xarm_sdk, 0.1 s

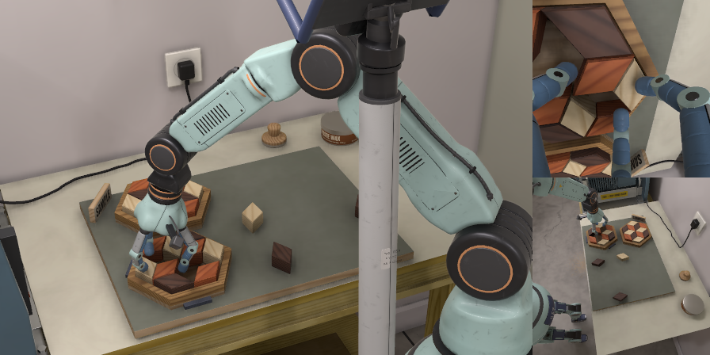R 366 459 75, 9 19 -98, 41 89 21, 54, tips 0 -56 147, 22 12 146, -21 12 146. Base. Camera -928 630 1111, 80 -24 -55, -30 -96 -1
arm.set_servo_cartesian([366.4, 458.9, 74.8, 167.6, 0.1, 155.3])
arm.set_gripper_position(323)
arm.move_thumb(0.0, -55.8, 146.9)
arm.move_index(21.8, 11.9, 146.3)
arm.move_middle(-21.2, 12.2, 146.2)
base.move(0.0, 0.0, 0.0)

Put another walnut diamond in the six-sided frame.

arm.set_servo_cartesian([366.4, 458.8, 78.8, 167.6, 0.1, 155.3])
arm.set_gripper_position(324)
arm.move_thumb(0.0, -55.9, 147.1)
arm.move_index(21.8, 11.8, 146.3)
arm.move_middle(-21.6, 12.6, 146.2)
